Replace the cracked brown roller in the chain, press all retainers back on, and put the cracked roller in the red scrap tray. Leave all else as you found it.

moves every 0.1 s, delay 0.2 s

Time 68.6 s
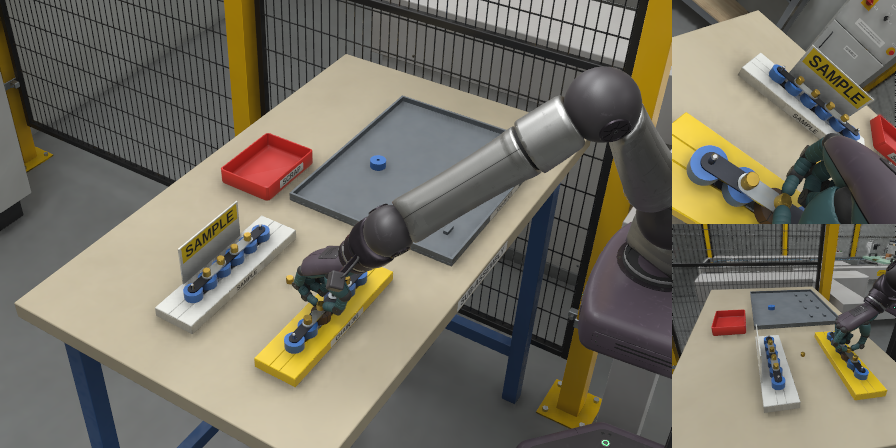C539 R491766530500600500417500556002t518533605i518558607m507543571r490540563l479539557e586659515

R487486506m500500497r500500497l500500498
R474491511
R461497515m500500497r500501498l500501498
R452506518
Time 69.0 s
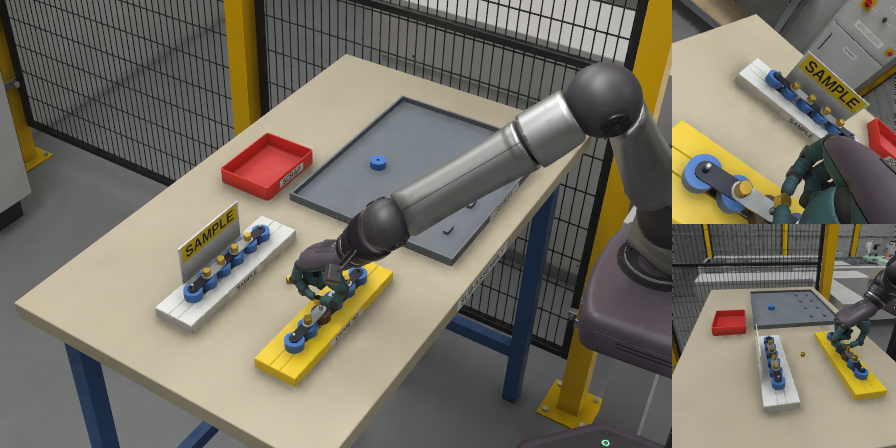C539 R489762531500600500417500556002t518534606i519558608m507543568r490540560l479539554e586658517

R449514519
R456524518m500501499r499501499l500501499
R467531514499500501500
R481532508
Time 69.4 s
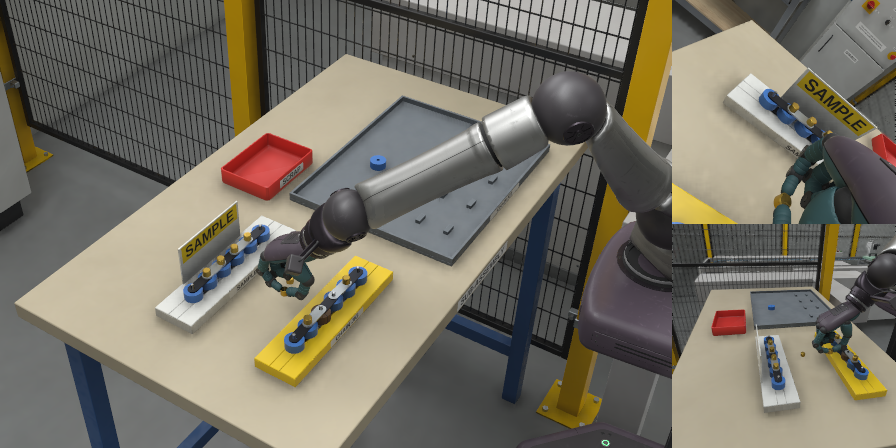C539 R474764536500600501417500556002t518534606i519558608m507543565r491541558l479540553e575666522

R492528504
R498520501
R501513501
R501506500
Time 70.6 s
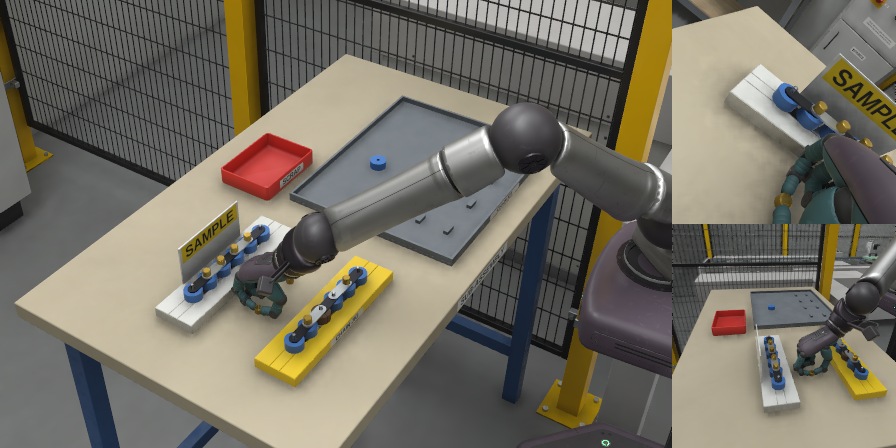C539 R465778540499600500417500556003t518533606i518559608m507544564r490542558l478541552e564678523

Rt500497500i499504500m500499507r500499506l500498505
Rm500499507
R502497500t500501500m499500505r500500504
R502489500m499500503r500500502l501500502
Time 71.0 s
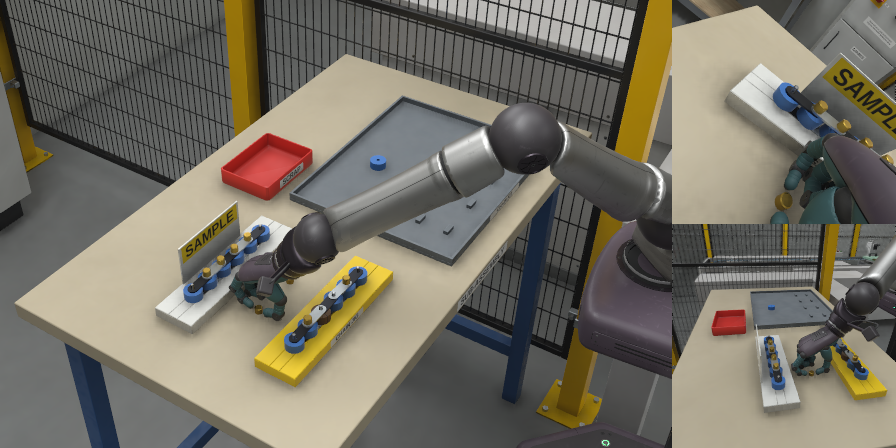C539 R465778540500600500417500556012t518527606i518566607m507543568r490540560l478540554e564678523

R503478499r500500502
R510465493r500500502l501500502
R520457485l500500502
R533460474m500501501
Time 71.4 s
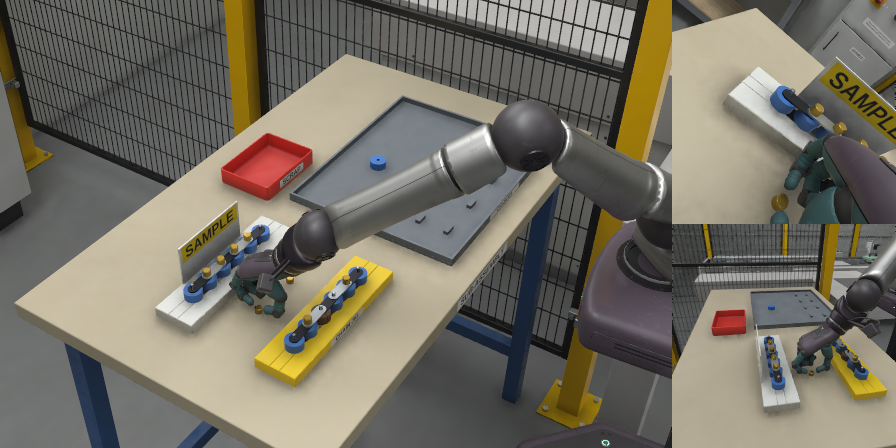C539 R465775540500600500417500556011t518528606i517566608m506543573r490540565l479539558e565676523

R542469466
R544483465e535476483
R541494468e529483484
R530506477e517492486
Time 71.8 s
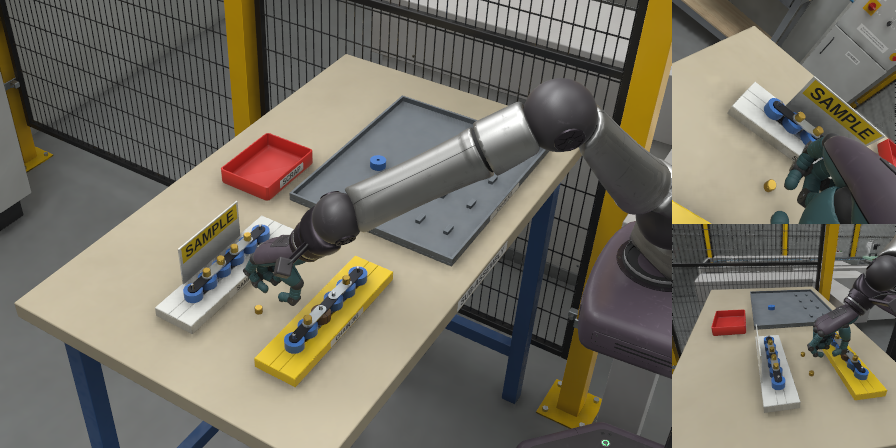C539 R474762532499600500417499556011t518528606i517566608m506544574r490540566l478539560e576665520

R520512485
R510515492
R505512497
R502507500
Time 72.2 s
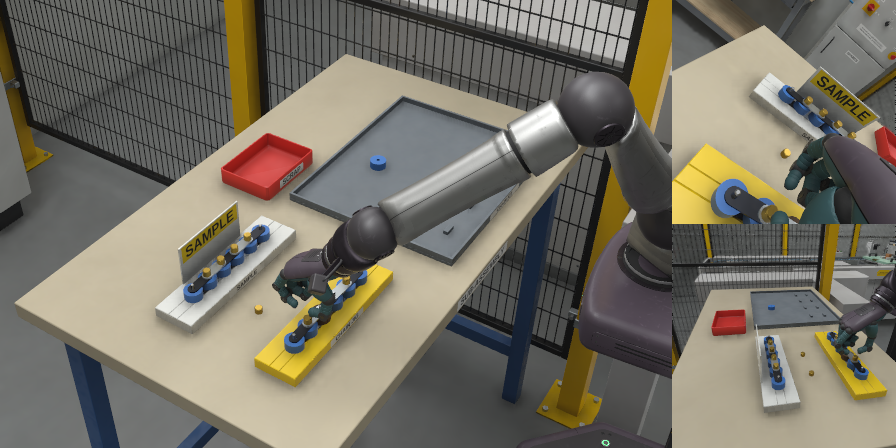C539 R485762523499600500417499556011t518528606i517566608m506544574r490540566l478539560e583661515

hold
hold
hold
Rt500505500i501495500
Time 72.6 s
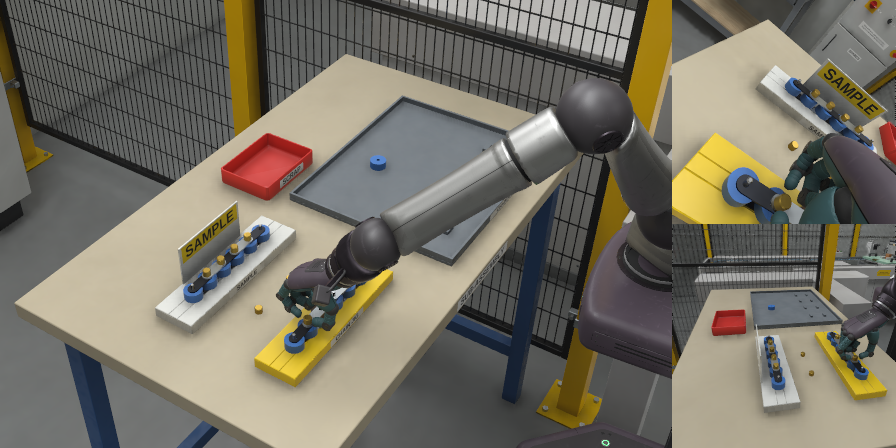C539 R486766522499600500417500556011t518528606i517566608m506544574r490540566l478539560e583662513

hold
Ri501495500
Ri500495500
Rt500501500i500495500
Rt500497499i500499499
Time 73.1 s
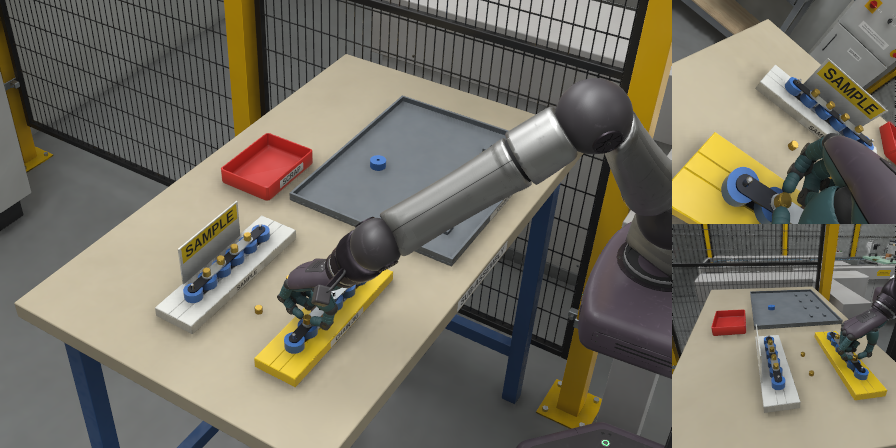C539 R486766522500600500417500556005t518532607i518562608m506544574r490540566l478539560e583662513

Rt500500498i500498498m500500499r500500499l500500499
Rt500503498m500500497r500500497l501500497
R502498500i500497499
R502495500i500496499m500500497r500500497l501501497
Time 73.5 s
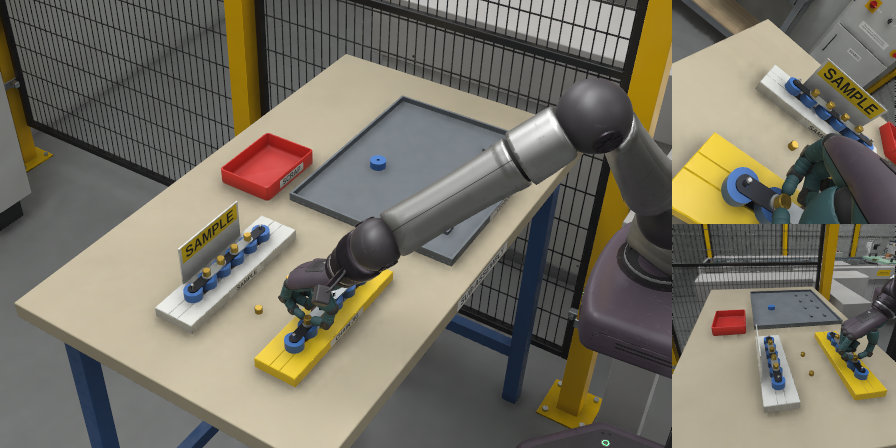C539 R486766522500600500417500556005t518531606i518559607m506544574r490540566l478539559e583662513

R500490501i501496499m500500497r500500497
R495487503t500503499i501495498m500500497l500500498
R488486507m500500497r500500497l500500498
R475491514m500500497l500500498
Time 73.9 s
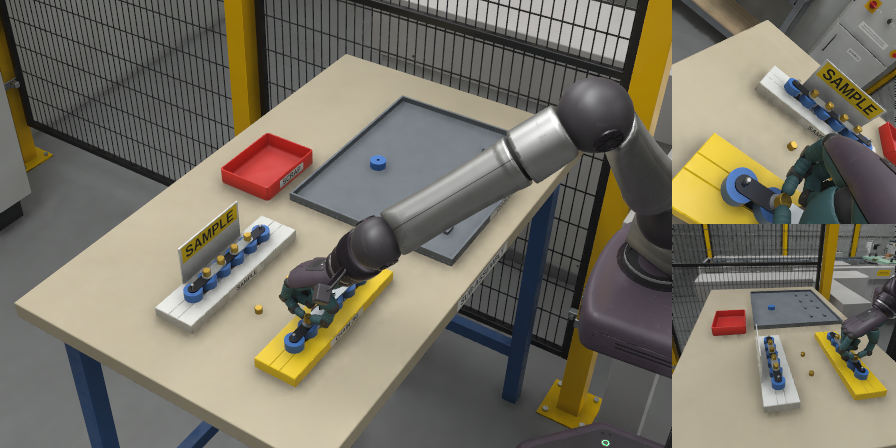C539 R486765522500600500417500556002t518533606i518558608m506544570r490540562l479540556e583662513

R464497520
R455506524m500501497r500501499l500501499
R453514526
R460524522
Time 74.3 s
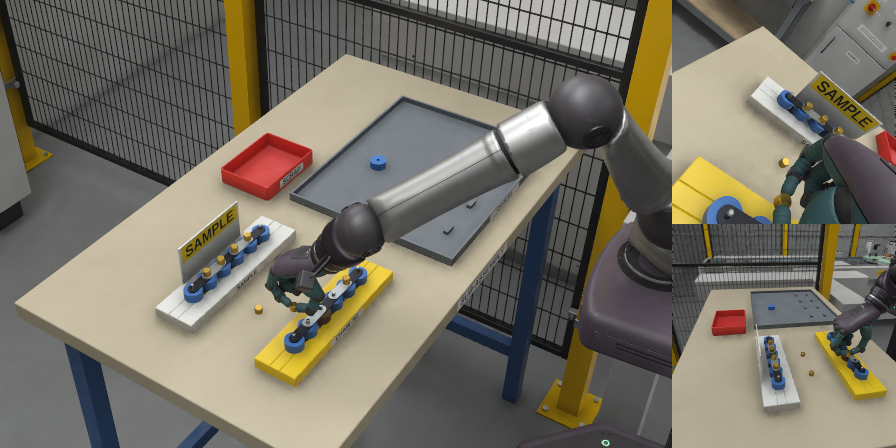C539 R479762526500600500417500556002t518534606i519558608m506544566r490540559l479540553e579664517

R469531517r500501499l500501499
R483532510
R492528505
R499519502
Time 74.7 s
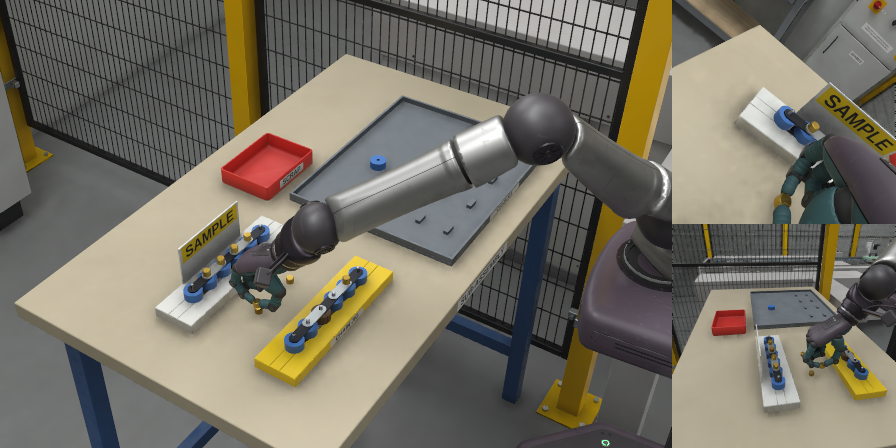C539 R464769534500600500417500556003t518534606i519558608m506545564r490541558l478541553e566674522

R501512501
R501506500
hold
hold
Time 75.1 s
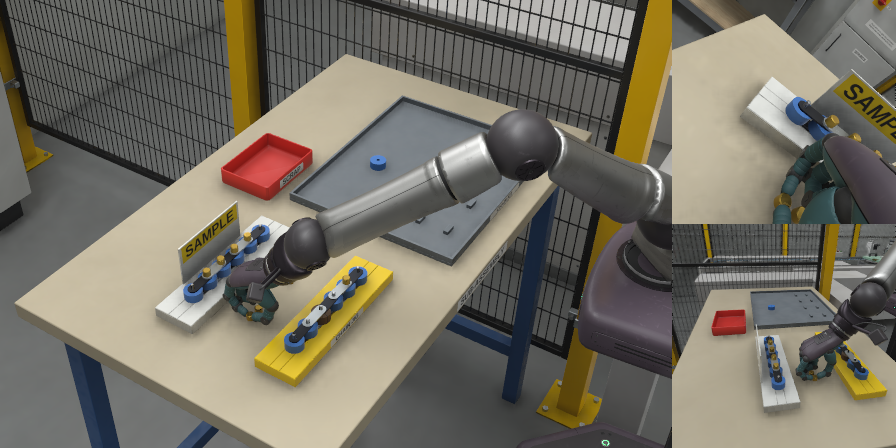C539 R461777535500600500417500556003t518534606i519558608m506545564r490542558l478542552e563680522

hold
Rt500501499i500498499
Rt500499500i500499500
Rt500498500i500502500
Rt500495501i500504500
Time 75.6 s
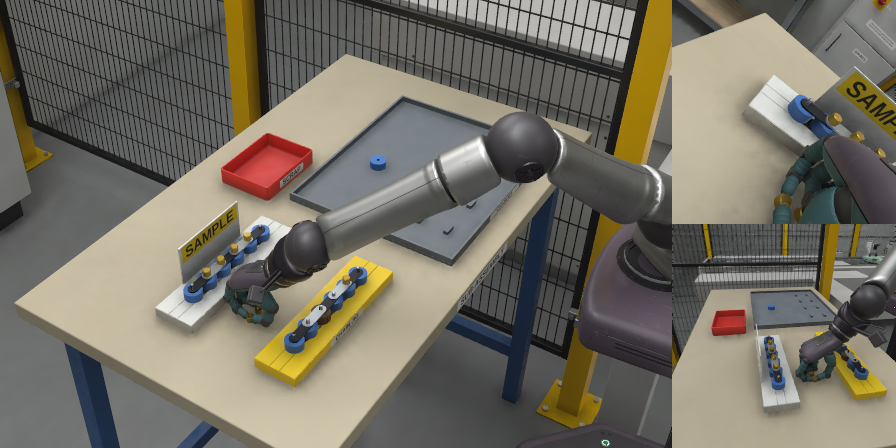C539 R461778535499600500417500556003t518534606i518558608m506545564r490542558l478542552e562680521

Rt500494501i499507500m500499502r500500502l500500501
Rt500496500m500499505r500498503l500498504
Rt500499500m500500506r500499506l500499503
Rt500501500m500500506l501498505
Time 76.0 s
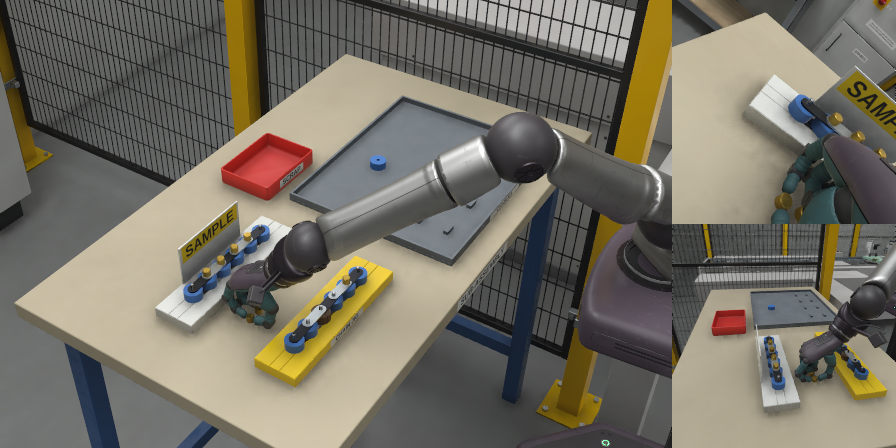C539 R461778535500600500417500556010t518529607i518563608m506545565r490542558l478542552e562680521

R502494501m500500505r500501503l501499504
R502486501r500500502l501499503
R507476502r500500502
R515467504m500500501l500500501
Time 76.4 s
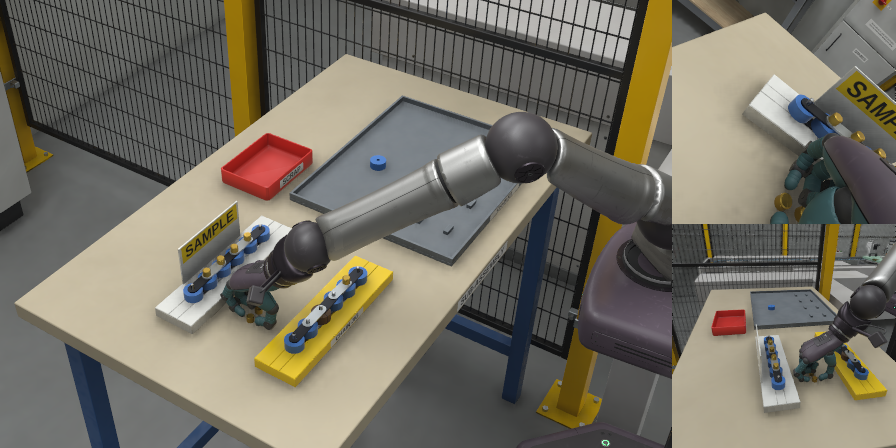C539 R461778535500600500417500556012t518528607i517566608m506544572r490541564l479539558e562680521

R527463507
R539465511
R550473514
R556481516
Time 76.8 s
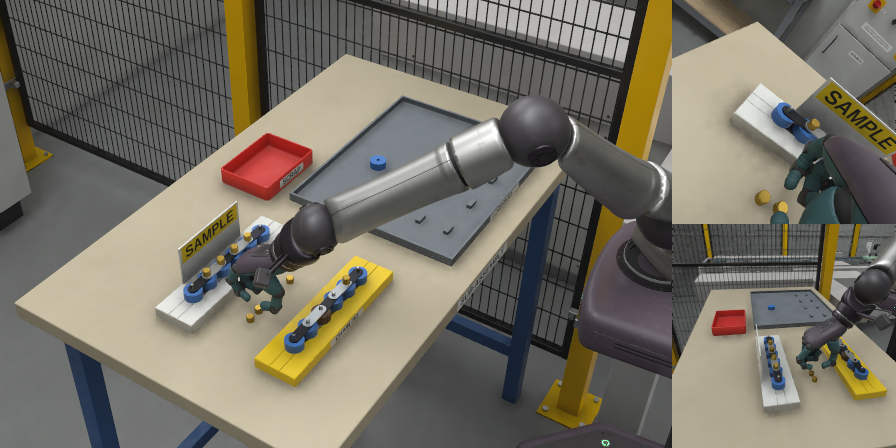C539 R465768536499600500417500556012t518528607i517566608m506544574r490541566l479539559e568672523

R557488516
R557493515
R552498514
R546503512
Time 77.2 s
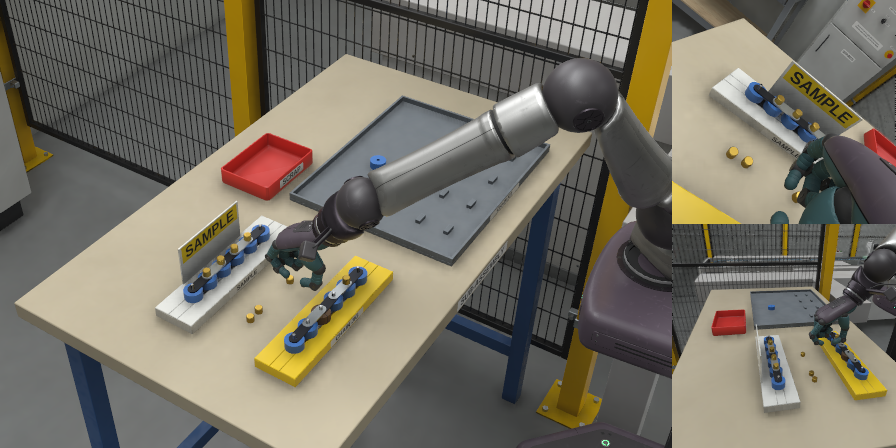C539 R483760541499600500417499556012t518528607i517566608m506544574r490541566l479539560e582659523

R534508510
R522512506
R512514504
R505512501
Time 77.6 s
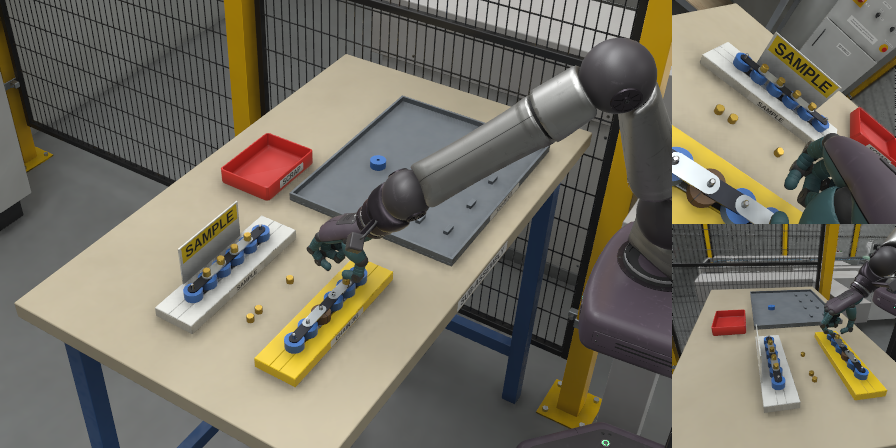C539 R499761545499600500417499556012t518528607i517566608m506544574r490541566l479539560e592653523

R503508501
hold
hold
hold
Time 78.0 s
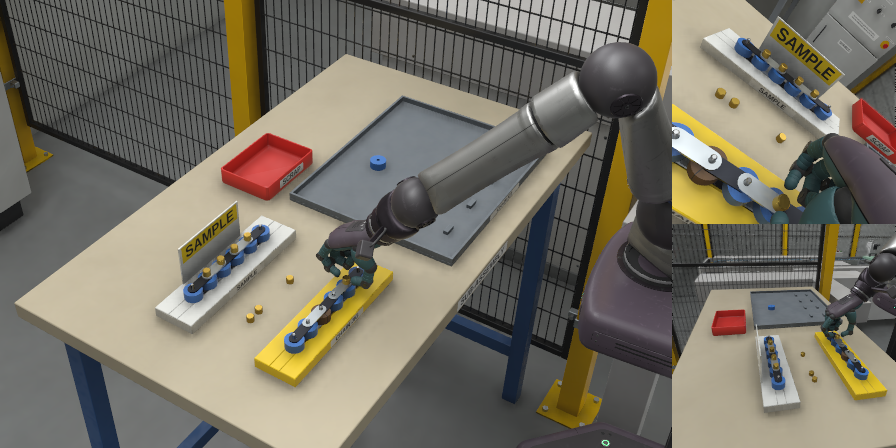C539 R502766546500600500417500556012t518528607i517566608m506544574r490541566l479539560e591654521

Rt500505500i501495500
hold
Ri501495500
Ri500495500
Rt500501500i500495500
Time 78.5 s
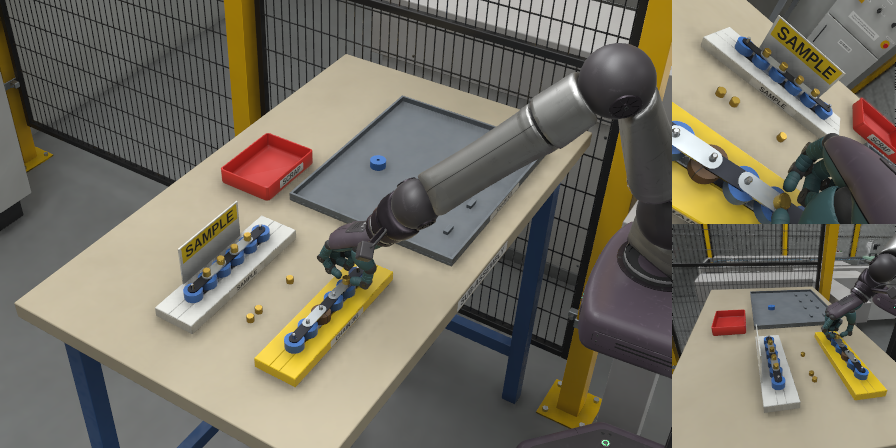C539 R502766546500600500417500556006t518532607i518563608m506544574r490541566l479539560e591654521

Rt500498499i500499499
Rt500500498i500498498m500500499r500500499l500500499
Rt500502498i500497498m500500497r500500497l501500497
hold
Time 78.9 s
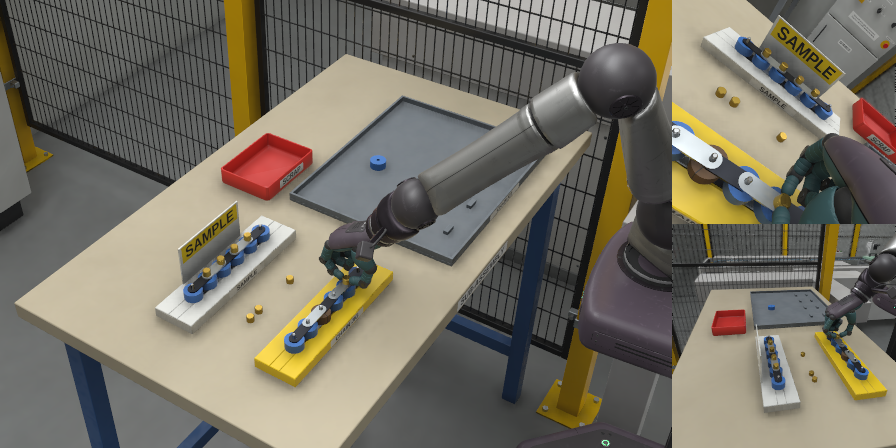C539 R502766546500600500417500556004t518532607i518559608m506544574r490541566l479539560e591654521

R501495500t500503499i500496498m500500497r500500497l501500497
R500491501i501496498m500500497r500500497
R496487505m500500497l500500498
R490487510i501495498m500500497r500500497l500500498
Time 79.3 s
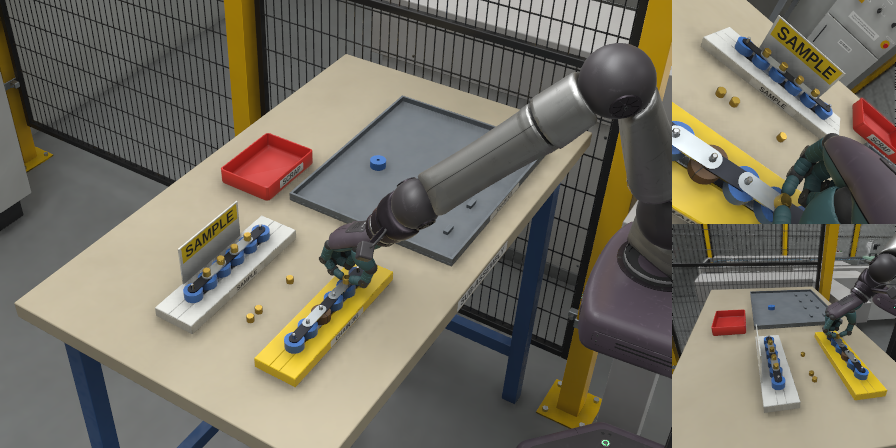C539 R502766546500600500417500556003t518533606i518558607m506544571r490540563l479539557e591654521

R479491519m500500497l500501498
R469497527
R461506534m500501498r499501499l500501499
R459514536500500500500
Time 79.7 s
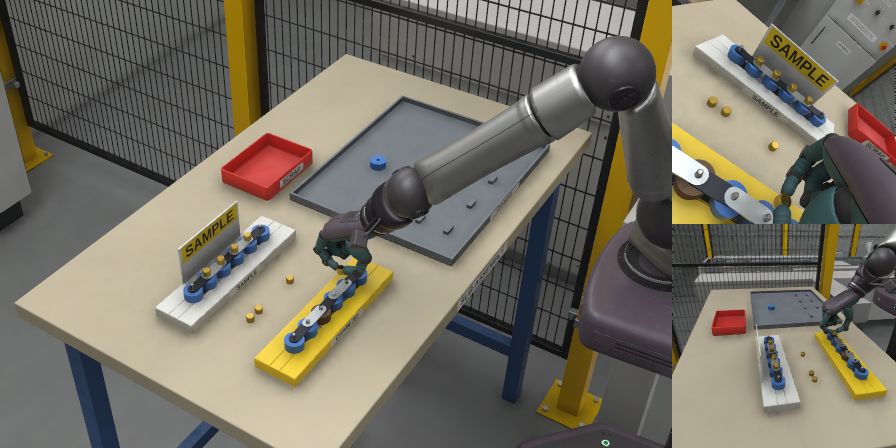C539 R499762549500600500417500556002t518534606i519558608m506544567r491540559l479539554e590653525

R465524531
R473531524r500501499l500501499
R485532514
R493528506
